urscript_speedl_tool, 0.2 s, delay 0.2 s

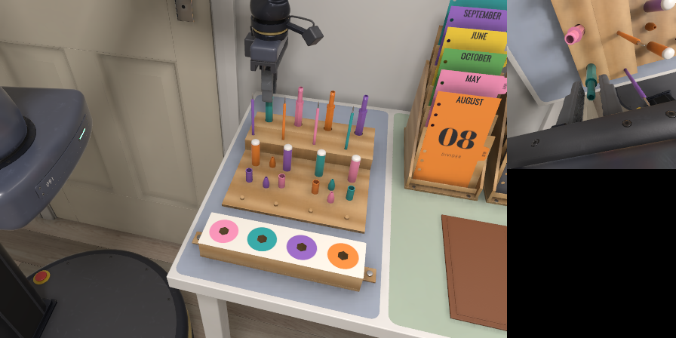R 25 441 694, 0 100 0, -26 0 -97, 23. Base. Camera 537, -1 69 73, 100 2 0

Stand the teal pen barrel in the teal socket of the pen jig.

speedl(in_tool([0.002, 0.000, 0.002, 0.00, 0.00, 0.00]), a=5)
rq_move(237)
set_base([0.000, 0.000, 0.00])
